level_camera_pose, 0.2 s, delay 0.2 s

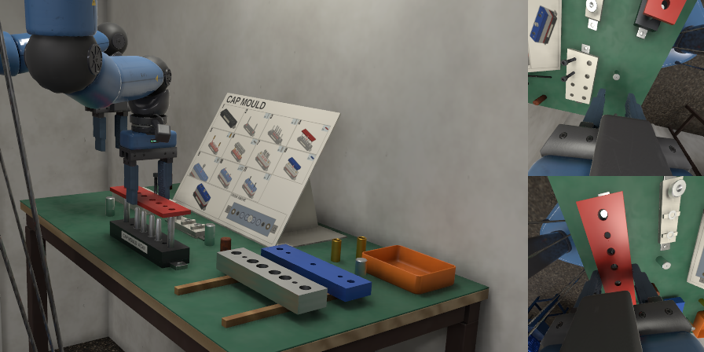R -205 309 1237, 0 100 0, 81 0 59, 56. L -325 254 1458, 0 100 0, -74 0 -67, 38. Base. Camera 415, 1 21 98, 100 -4 0
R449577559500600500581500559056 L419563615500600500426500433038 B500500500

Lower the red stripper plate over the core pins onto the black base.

R449578560500600500581500559046
